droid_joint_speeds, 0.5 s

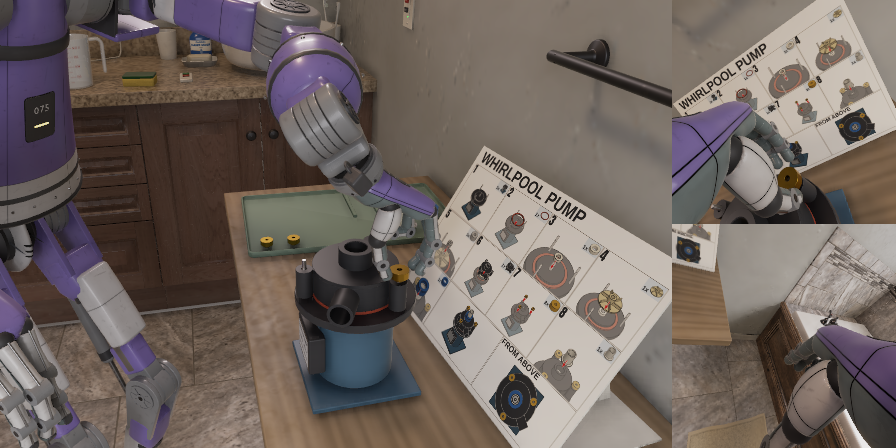R joints 17 27 25 131 36 -94 1, 392 -344 222, 0 0 -100, 100 0 0, 96, tips 15 -12 123, 21 106 124, 4 106 125, -13 107 122. L joints 99 6 -91 62 45 -95 111, 612 45 207, 1 -1 -100, -60 -80 0, 30, tips 15 -24 124, 24 -69 125, 7 -69 125, -10 -40 65. Torso joints 469. Base. Camera 828 -571 596, -40 80 -45, 89 45 1

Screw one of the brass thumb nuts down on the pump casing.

[0.00, 0.00, 0.00, 0.00, 0.00, 0.00, 0.00, 0.00, 0.000, 0.000, 0.000, 0.000, 0.000, 0.000, 0.000, 0.000, 0.000, 0.000, 0.000, 0.000, -0.01, -0.08, 0.03, -0.16, 0.02, -0.06, 0.08, 0.75, 0.000, -0.007, -0.002, 0.000, 0.008, 0.000, -0.002, 0.008, 0.000, 0.000, 0.000, 0.000, 0.000, 0.000, 0.000, 0.000]
